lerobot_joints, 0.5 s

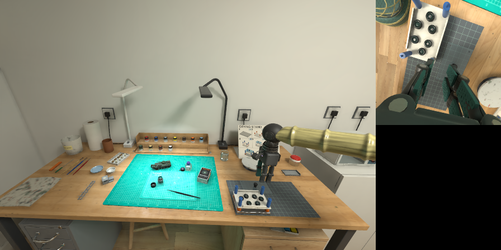R joints 139 69 38 110 -76 -81 -47, 646 -476 141, -2 0 -100, 98 -19 -2, 31. Torso joints 521. Base. Camera 142 -16 647, 91 -15 -38, -16 -99 0
{"j1.pos": 138.9, "j2.pos": 68.6, "j3.pos": 37.8, "j4.pos": 109.6, "j5.pos": -75.9, "j6.pos": -80.7, "j7.pos": -47.1, "grip.pos": 27, "t1.pos": 520.9, "forward.pos": 0.0, "left.pos": 0.0, "turn_left.pos": 0.0}

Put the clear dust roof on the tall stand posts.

{"j1.pos": 129.7, "j2.pos": 63.6, "j3.pos": 37.6, "j4.pos": 102.3, "j5.pos": -75.9, "j6.pos": -72.6, "j7.pos": -50.6, "grip.pos": 27, "t1.pos": 520.2, "forward.pos": -0.1, "left.pos": 0.0, "turn_left.pos": 0.0}
